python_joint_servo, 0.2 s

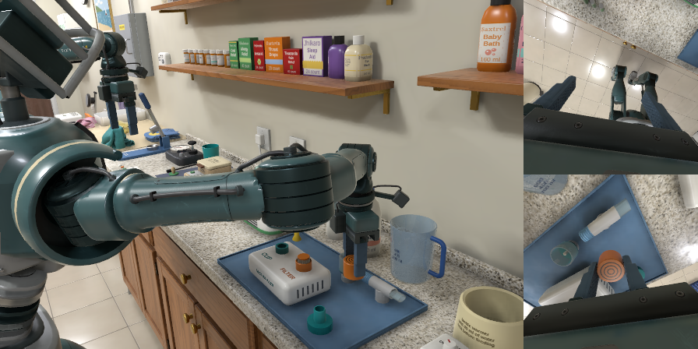R joints 108 61 -117 92 -82 80 -123, 476 -372 100, -1 -1 -100, -49 -87 1, 39. L joints -14 125 43 119 -48 93 -132, 321 266 317, 0 0 -100, 0 -100 0, 110. Torso joints 342. Base. Camera -127 -842 547, 60 73 -32, 76 -65 -6
right.servo_j([1.890, 1.072, -2.035, 1.612, -1.425, 1.399, -2.144])
right.gripper.move(0.039)
left.servo_j([-0.236, 2.175, 0.743, 2.081, -0.846, 1.623, -2.311])
left.gripper.move(0.110)
torso.move(0.342)
base.move(0.000, 0.000, 0.000)

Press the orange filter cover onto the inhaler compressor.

right.servo_j([1.946, 1.030, -2.025, 1.716, -1.395, 1.437, -2.008])
right.gripper.move(0.031)
left.servo_j([-0.237, 2.173, 0.741, 2.084, -0.848, 1.621, -2.310])
torso.move(0.343)
